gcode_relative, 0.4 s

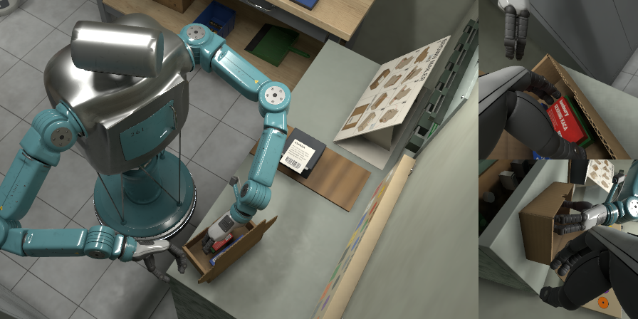R 540 -216 937, 81 0 -59, 6 100 7, 30, tips 15 24 124, 21 69 126, 4 69 125. L 534 -41 881, 0 0 -100, 2 100 0, 80, tips 15 1 124, 21 -94 125, 4 -95 125. Base. Camera 829 -365 2209, -30 36 -88, 67 74 8

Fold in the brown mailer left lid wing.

T1 G91 G1 X0.0 Y0.0 Z0.0 A0.0 B0.0 C0.0 S29.7
T2 G91 G1 X-4.2 Y-0.7 Z35.5 A0.0 B0.0 C0.0 S80.2
